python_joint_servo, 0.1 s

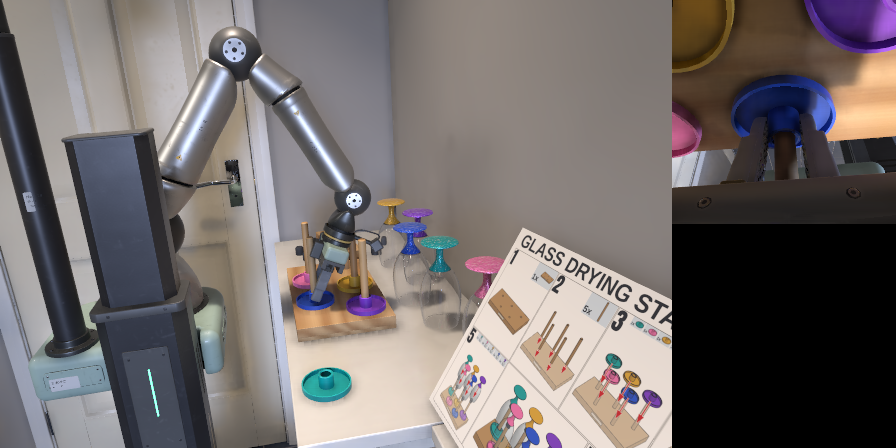R joints 78 27 -14 126 7 54 -6, 42 -309 53, 1 42 -91, -100 2 0, 25. Torso joints 480. Base. Camera -923 -211 489, 95 -15 -28, -18 -98 -8
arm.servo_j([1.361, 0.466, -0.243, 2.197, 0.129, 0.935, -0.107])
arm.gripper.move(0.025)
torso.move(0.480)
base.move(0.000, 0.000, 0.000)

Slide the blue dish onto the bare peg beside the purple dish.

arm.gripper.move(0.042)
